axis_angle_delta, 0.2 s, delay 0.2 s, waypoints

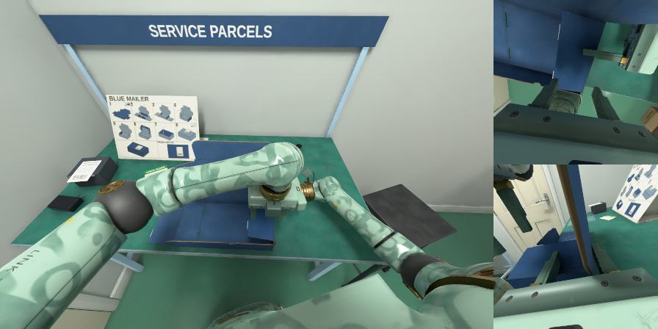R 424 -170 99, 20 97 -11, 98 -20 -1, 58. L 335 -135 155, 1 3 -100, -29 -96 -3, 65. Base. Head -15 46. Camera 139 -22 586, 67 -18 -72, -26 -96 0

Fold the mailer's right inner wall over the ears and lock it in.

right position: -0.1 0.1 -0.2; rotation: -0.84 0.14 0.53 0.7; gripper: 5.8
left position: -0.1 -0.1 -0.5; rotation: -0.82 -0.03 -0.57 0.3
base: 0.0 0.0 0.0
